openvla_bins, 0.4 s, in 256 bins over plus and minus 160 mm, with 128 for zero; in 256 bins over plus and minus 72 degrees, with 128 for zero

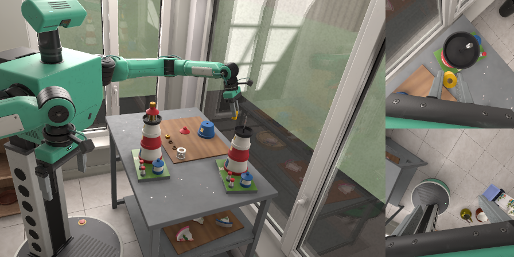R -320 130 749, -11 86 50, -36 43 -83, 110. L 208 -74 1448, 19 92 34, -47 39 -79, 23. Base. Camera 945, 11 -86 -50

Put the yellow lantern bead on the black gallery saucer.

128 128 128 128 128 128 255 151 108 88 126 143 138 38 128 128 128
